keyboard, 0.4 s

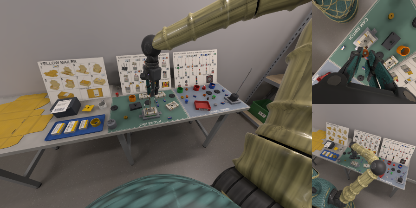R -19 342 490, 0 100 -1, -65 0 76, 18. Base. Camera 518, 0 66 75, 100 0 0

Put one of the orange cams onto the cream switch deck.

> a7 f2 s6 x8
